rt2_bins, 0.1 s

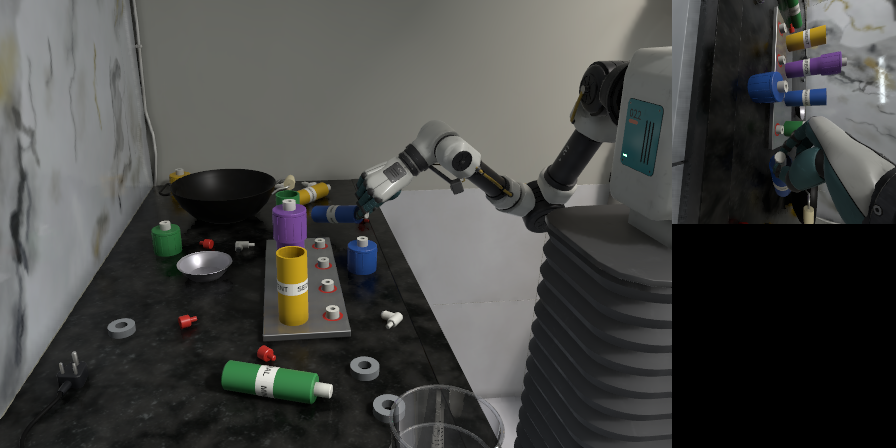R 468 -322 71, 45 -45 -77, 71 70 1, 2, tips 15 34 124, 16 60 125, 7 44 64, -9 41 57, -21 40 52. Base. Camera 653 802 503, -10 -92 -37, -99 11 0

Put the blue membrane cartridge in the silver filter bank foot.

0 134 133 148 143 133 125 255 128 128 128 128 128 128 128 128 128 128 128 128 128 128 128 128 128 128
